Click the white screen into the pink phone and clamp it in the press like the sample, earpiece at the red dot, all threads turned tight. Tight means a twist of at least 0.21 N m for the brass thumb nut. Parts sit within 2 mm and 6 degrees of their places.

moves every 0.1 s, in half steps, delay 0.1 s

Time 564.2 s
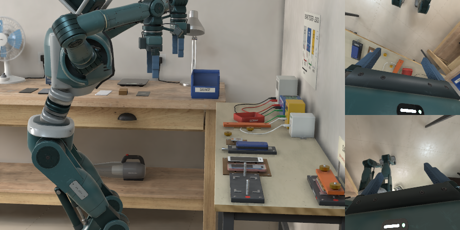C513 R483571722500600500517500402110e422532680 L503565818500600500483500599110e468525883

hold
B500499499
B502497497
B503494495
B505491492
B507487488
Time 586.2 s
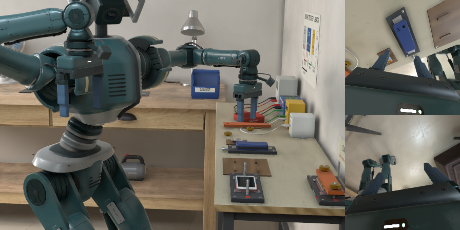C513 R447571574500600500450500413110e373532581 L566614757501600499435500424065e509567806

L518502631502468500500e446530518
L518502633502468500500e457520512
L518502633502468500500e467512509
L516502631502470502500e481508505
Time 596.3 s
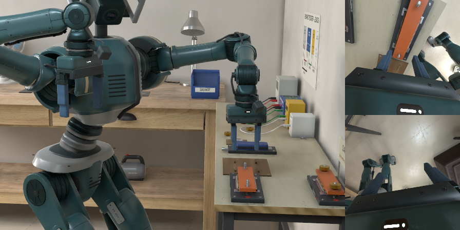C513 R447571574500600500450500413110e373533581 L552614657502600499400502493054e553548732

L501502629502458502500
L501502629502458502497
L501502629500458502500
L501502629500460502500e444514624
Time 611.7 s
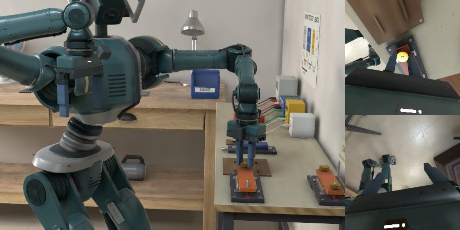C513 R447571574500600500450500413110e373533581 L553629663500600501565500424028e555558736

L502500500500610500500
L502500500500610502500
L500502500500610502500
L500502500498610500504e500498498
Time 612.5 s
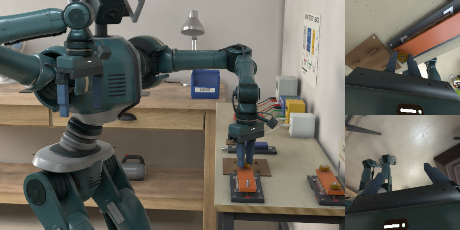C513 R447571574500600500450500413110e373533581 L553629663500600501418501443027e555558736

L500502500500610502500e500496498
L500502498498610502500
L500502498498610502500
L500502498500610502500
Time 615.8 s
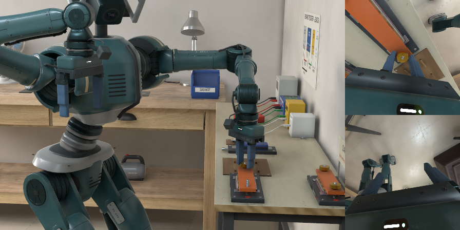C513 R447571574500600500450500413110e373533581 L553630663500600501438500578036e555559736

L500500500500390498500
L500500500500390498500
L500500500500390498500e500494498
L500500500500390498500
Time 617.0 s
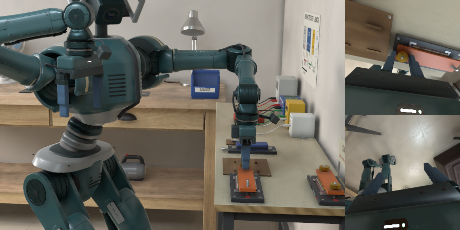C513 R447571574500600500450500413110e373533581 L553630663500600500505500400036e555558736

L500500500500390500500
L500500500500390500500
L500500500500390500500e500494498
L500500500500404500485
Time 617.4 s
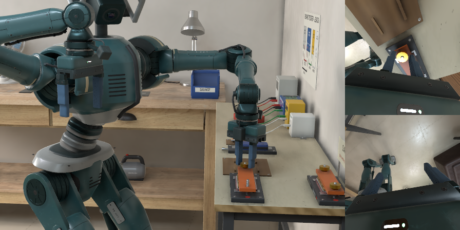C513 R447571574500600500450500413110e373533581 L553630663500600500583500445036e555558736

L500500500500482500500
L500500500500566500500
L500500500500604500500
L500500500500612500500
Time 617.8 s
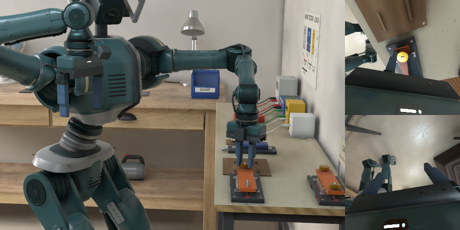C513 R447571574500600500450500413110e373533581 L553630663500600500574500433027e555558736

L500500500500612500500e500496498
L500500500500610502493
L502500500500610502504
L502500500500610502500
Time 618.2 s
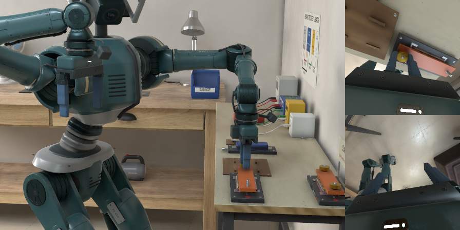C513 R447571574500600500450500413110e373533581 L553630663500600500488500401027e555559736

L502500500500610500500
L502500498500612500500e500494498
L502500498500612500500
L502500498500612500500
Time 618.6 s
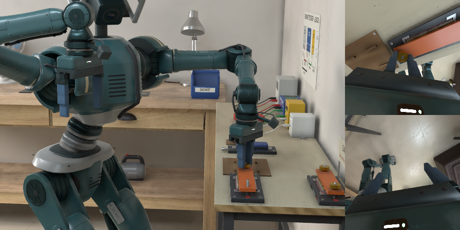C513 R447571574500600500450500413110e373533581 L553630663500600501425501434027e555559736

L500500498500610500500
L500500498500610500500
L500500498500612502500
L500500498500612502500e500496500
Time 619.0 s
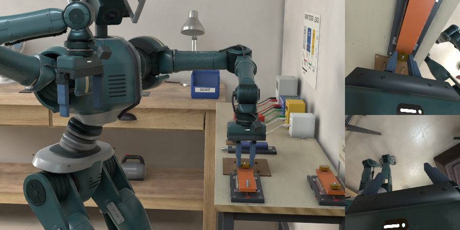C513 R447571574500600500450500413110e373533581 L553630663501600501401501512027e555559736

L500500498500610502500
L500500498500610502500
L498500498500610502500
L498500498500610502500
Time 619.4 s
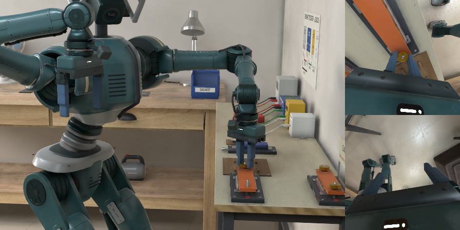C513 R447571574500600500450500413110e373533581 L553630663501600500451500587027e555559737

L498500498501610504500e500498498
L498500498501612504500
L498502498502612502500
L498500498500610502500
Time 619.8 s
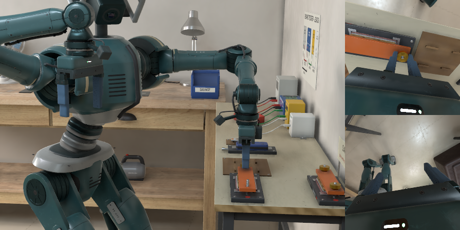C513 R447571574500600500450500413110e373533581 L553630663501600500532500595027e555559736

L498500500500610502500
L498500500500610502500e500496498
L498500500500610502500
L498500500500604502500
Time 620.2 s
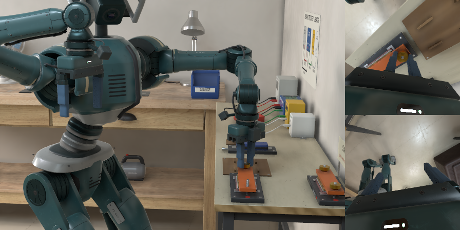C513 R447571574500600500450500413110e373533581 L553630663501600500592499540027e555559736

L498500500500564502500
L498500500500524500500
hold
hold
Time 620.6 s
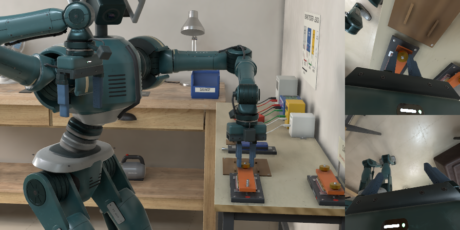C513 R447571574500600500450500413110e373533581 L553630663501600500599499512027e555559736

L500500500500452500510
L500500500500406500509
L500500500500390500500e500498500
L500500500500390500500
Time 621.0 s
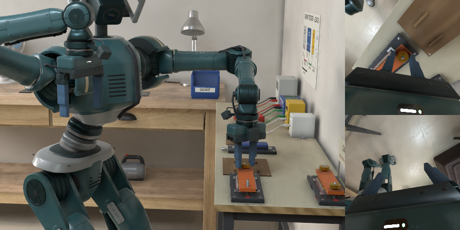C513 R447571574500600500450500413110e373533581 L553630663500600500584500553036e555560736

L500500500500390498500
L500502500500390498500e500494498
L500500500500390500500
L500498500500388500500
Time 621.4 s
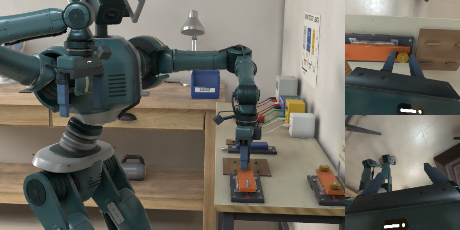C513 R447571574500600500450500413110e373533581 L553630663501600500517500599036e555559736

L500500500500388500500
L500502502500390498500
L500500502500390498500
L500500500500390500500e500498500
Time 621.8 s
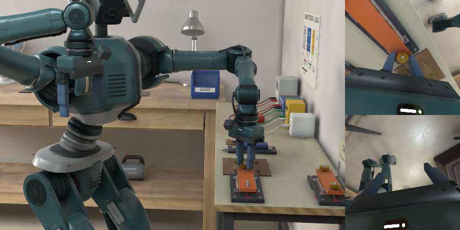C513 R447571574500600500450500413110e373533581 L553630663501600501438500578036e555559736

L500500500500390500500
L500500500500390498500
L500500500500388498500
L500500500500390500500e500494498
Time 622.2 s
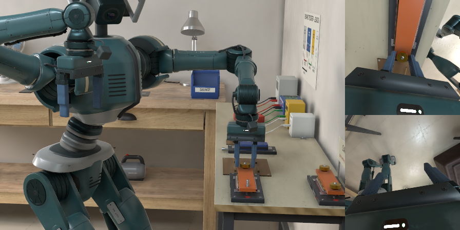C513 R447571574500600500450500413110e373533581 L553630663501600501400501495036e555559736

L500500500500390500500
L500500500500390498500
L500500500500390498500
L500500500500390500500
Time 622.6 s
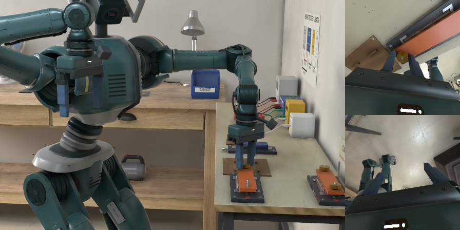C513 R447571574500600500450500413110e373533581 L553630663500600500436501423036e555559736

L500500500500390500500
L500500500500390500500e500494498
L500500500500390498500
L500500500502390498500
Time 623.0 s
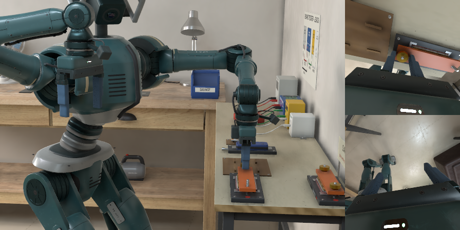C513 R447571574500600500450500413110e373533581 L553630663500600500505500400036e555559736

L500500500500390500500
L500500500500390500500
L500500500500390500500
L500500498500406500485e500494498
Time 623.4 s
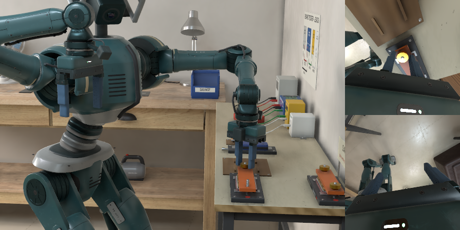C513 R447571574500600500450500413110e373533581 L553630663500600501577500437036e555559736

L500500500500484500500
L500500500500566500500
L500500500500602500500
L500500500500610500500
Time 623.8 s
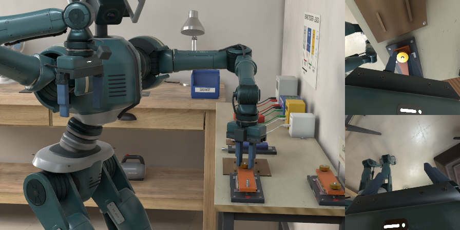C513 R447571574500600500450500413110e373533581 L553630663500600500566500425028e555559736

L500500500500610500492
L500500500500612502500e500494498
L500500500500610502500
L500500500500612500500
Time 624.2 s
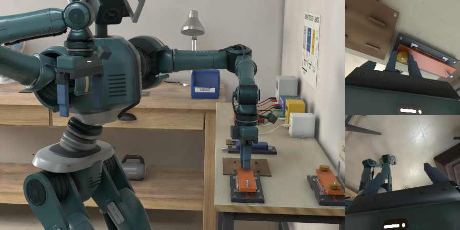C513 R447571574500600500450500413110e373533581 L553630663500600501499501400028e555559736

L500500500500610500500
L500500498500610502500
L500500498500610502500
L500500498500612500500
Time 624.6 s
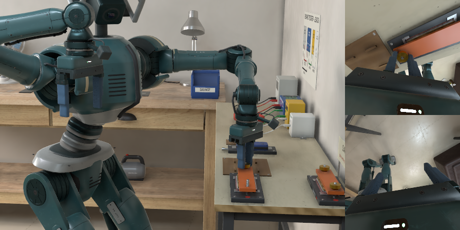C513 R447571574500600500450500413110e373533581 L553630663500600501419501442028e555559736

L500500498500612500500e500494498
L500500500500610502504
L500500500500610502500
L500500500500610502500
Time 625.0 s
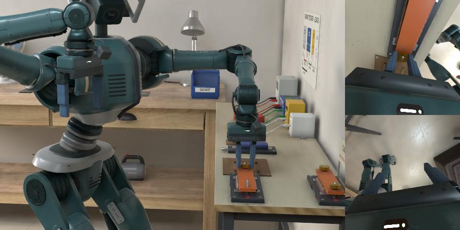C513 R447571574500600500450500413110e373533581 L553630663501600501402501522027e555559736

L500500500500610502500
L500500500500610502500
L500500500500610502500e500496498
L500500500500612502500
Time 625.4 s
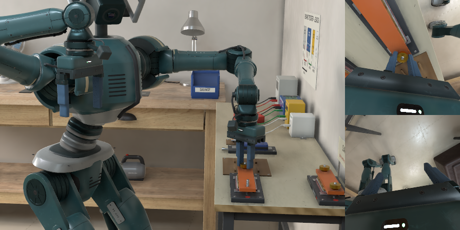C513 R447571574500600500450500413110e373533581 L553630663501600500451500587027e555559736

L500500500502610502500
L500500500502610502500
L500500500502610502500
L500500500500610502500e500494498
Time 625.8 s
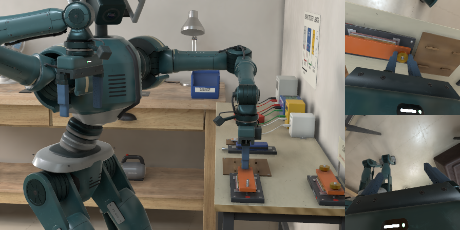C513 R447571574500600500450500413110e373533581 L553630663501600500522500598027e555560737

L500500500500610502500
L500500498500612502500
L500500498500612502500
L500500498500604500500
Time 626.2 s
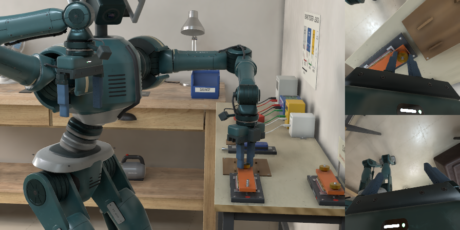C513 R447571574500600500450500413110e373533581 L553630663500600501592500540027e555559736

L500500498500564500500
L500500498500522500500
hold
L500500498500500500500
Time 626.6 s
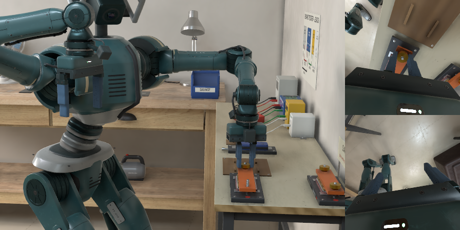C513 R447571574500600500450500413110e373533581 L553630663500600501599500512027e555560736

hold
L500500498500500500510
L500500498500500500509
hold
hold
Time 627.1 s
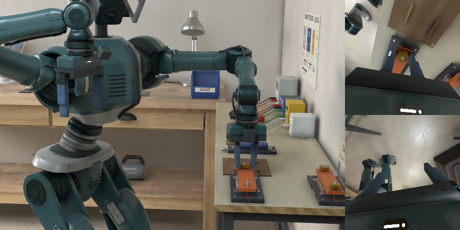C513 R447571574500600500450500413110e373533581 L553630663500600501599500512036e555560736

L500496502
L500480500
L500460500500498500500
L501436508500492500500
L504424526500482500500e495456533
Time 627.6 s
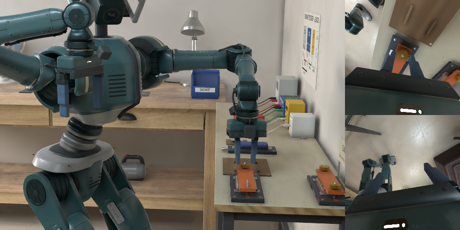C513 R447571574500600500450500413110e373533581 L553624663500600501599499513036e555556738

L509442563500456500500
L515472601500430500503
L520492622500418500500
L521498626500412500500
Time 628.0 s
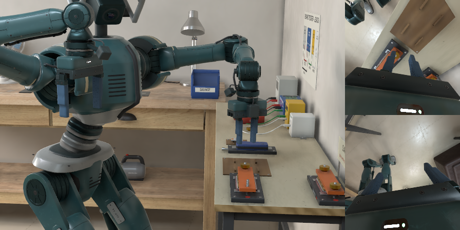C513 R447571574500600500450500413110e373533581 L555614676501600500590499543037e552552751

L519502627500412502500
L519502627500412500500
L521500626502412500500
L521500626502412500500
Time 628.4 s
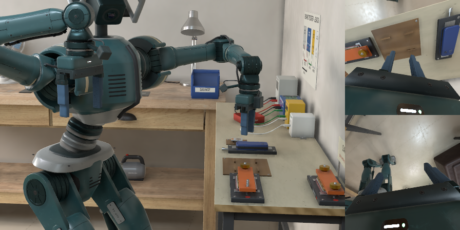C513 R447571574500600500450500413110e373533581 L560614704501600500544500590039e542555777

L521500626500412500503
L519500627500412500500
L519502627500412502500
L521502626502412502500
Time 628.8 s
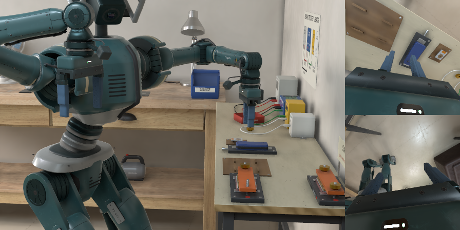C513 R447571574500600500450500413110e373533581 L564614732501600499478501598042e525560796

L521500626502414500500
L521500626502414500500e436522532
Re498494502 L521500624500414500500e447524526
L521500626500412500503e456520517
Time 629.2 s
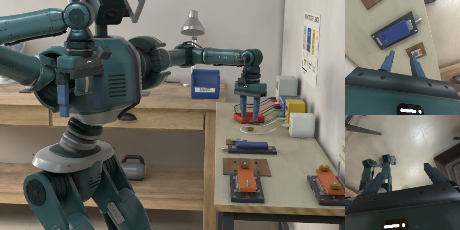C513 R447571574500600500450500413110e373533581 L569614760500600500422500563042e509564806

L521500626502412500500
L521502626502412500503
L521500624502414500500
L521500624502416500500e498502500
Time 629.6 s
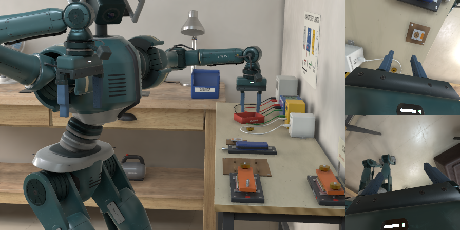C513 R447571574500600500450500413110e373532581 L574614788500600499400500500046e501567809

L519502614502420500500e506504497
L519506600502430500500
L516520579502446500500
L512538555502462498500
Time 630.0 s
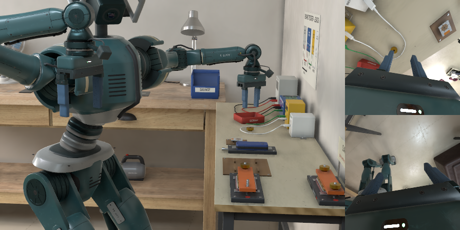C513 R447571574500600500450500413110e373532581 L577615813500600499418499443046e503567808

L508550529502480498500
L504554512502492500500
L501546504
L500532502
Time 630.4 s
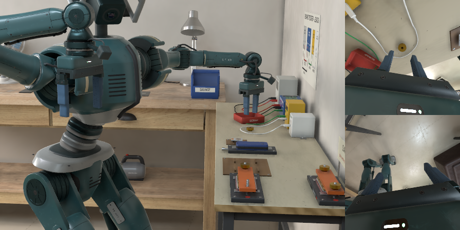C513 R447571574500600500450500413110e373532581 L579626821500600500431500428046e505566807

L502514500
L502504498
hold
L500500500
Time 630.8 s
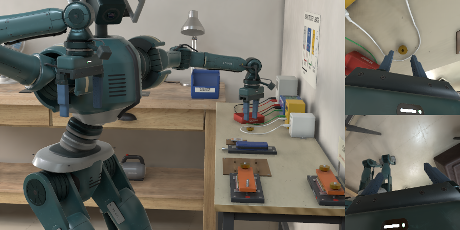C513 R447571574500600500450500413110e373532581 L579629821500600500430500428046e505566807

L500502500500500500497
L500514500500504498500
L500528500502506498500
L498536500502506500500
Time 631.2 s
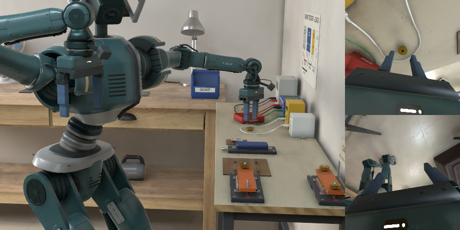C513 R447571574500600500450500413110e373532581 L579631821501600500429501429043e505566807

L500538498500504500500e508506497
L500532500
L500522500500500500497
L498512502500500500500
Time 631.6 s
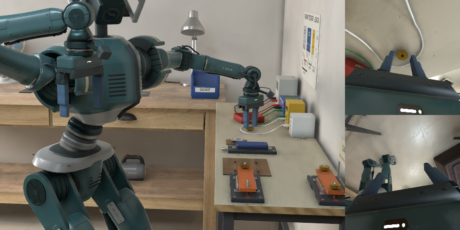C513 R447571574500600500450500413110e373532581 L579639821501600500428501431043e507567807

L500504500
hold
hold
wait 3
L502500498500500500480
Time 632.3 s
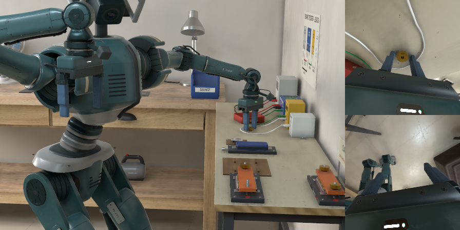C513 R447571574500600500450500413110e373532581 L579640821501600500428501431040e507567807

hold
hold
hold
L500496500
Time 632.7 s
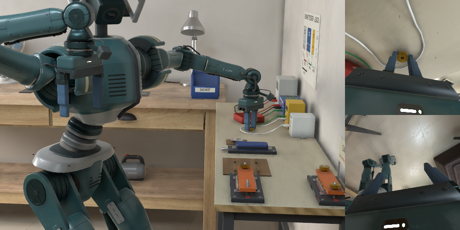C513 R447571574500600500450500413110e373532581 L579640820501600500428501431029e507567807

L500480500
L500460500
L500436498
L499418490500498500500
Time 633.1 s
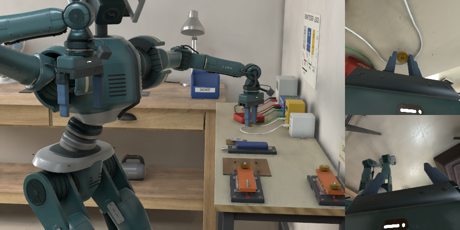C513 R447571574500600500450500413110e373532581 L579633820501600500428501431029e506567807

L495414466500490500500e487506506
L491420441500482502500e488506504
L487444411498472502500e490504503
L485472387498464500500e488502504
